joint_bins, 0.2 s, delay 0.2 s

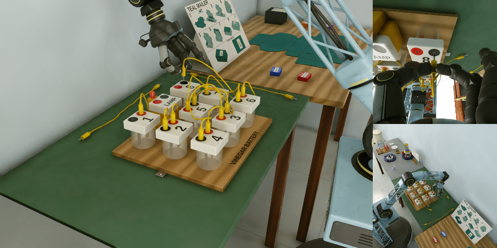R joints 8 39 -7 73 -1 98 79, 694 -161 141, -50 3 -87, -6 -100 0, 5, tips 0 -17 158, 30 95 176, 0 12 160, -30 95 176. Torso joints 265. Base. Camera 215 894 598, 35 -80 -50, -92 -40 0

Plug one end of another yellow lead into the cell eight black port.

128 128 128 128 128 127 128 0 128 128 128 128 128 128 128 128 128 128 128 128 128 128 128 128
